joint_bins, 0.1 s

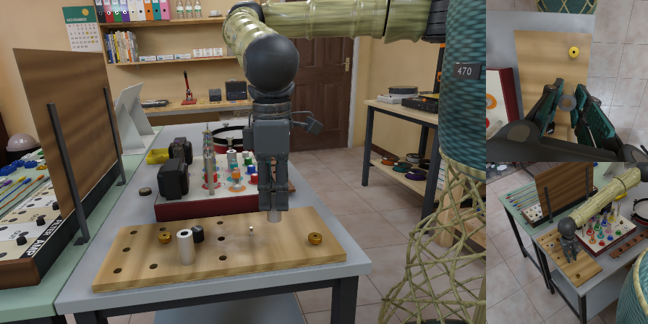R joints 94 27 76 119 -93 -78 105, 569 43 119, 0 -1 -100, 23 97 -1, 23. Torso joints 681. Base. Camera 657 528 361, -7 -94 -33, -99 9 -6

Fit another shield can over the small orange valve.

132 137 128 130 132 127 120 31 127 128 128 128
